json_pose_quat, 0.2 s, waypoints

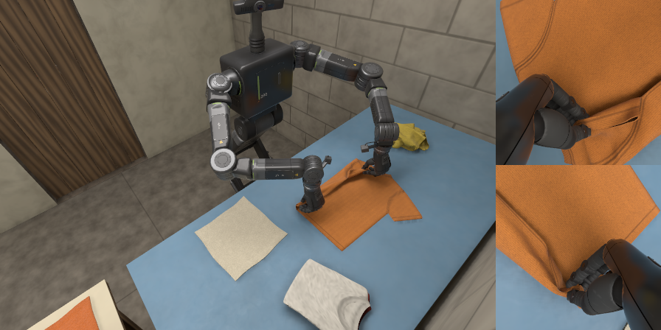R 455 -159 835, -57 -8 -82, 81 12 -57, 0, tips 14 37 125, 23 49 125, 3 51 125, -13 47 122, -27 49 109. L 510 158 839, -56 10 -82, -81 14 57, 0, tips 15 -36 126, 23 -50 126, 3 -49 126, -13 -47 121, -28 -49 109. Base. Camera 901 -694 1712, -61 39 -69, 61 79 -9
{"right": {"position": [0.455, -0.159, 0.835], "rotation": [0.197, -0.626, -0.720, 0.225], "gripper": 0.000, "thumb": [0.014, 0.037, 0.125], "index": [0.023, 0.049, 0.125], "middle": [0.003, 0.051, 0.125], "ring": [-0.013, 0.047, 0.122], "little": [-0.027, 0.049, 0.109]}, "left": {"position": [0.510, 0.158, 0.839], "rotation": [0.193, 0.614, -0.730, -0.230], "gripper": 0.000, "thumb": [0.015, -0.036, 0.126], "index": [0.023, -0.050, 0.126], "middle": [0.003, -0.049, 0.126], "ring": [-0.013, -0.047, 0.121], "little": [-0.028, -0.049, 0.109]}, "base": [0.000, 0.000, 0.000]}

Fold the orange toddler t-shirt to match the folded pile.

{"right": {"rotation": [0.189, -0.628, -0.723, 0.217], "gripper": 0.002, "thumb": [0.015, 0.033, 0.124], "index": [0.023, 0.062, 0.127], "middle": [0.004, 0.064, 0.126], "ring": [-0.014, 0.064, 0.124], "little": [-0.031, 0.065, 0.112]}, "left": {"position": [0.512, 0.158, 0.839], "rotation": [0.182, 0.617, -0.734, -0.215], "gripper": 0.002, "thumb": [0.015, -0.032, 0.125], "index": [0.023, -0.063, 0.128], "middle": [0.003, -0.065, 0.127], "ring": [-0.014, -0.066, 0.124], "little": [-0.031, -0.067, 0.111]}}
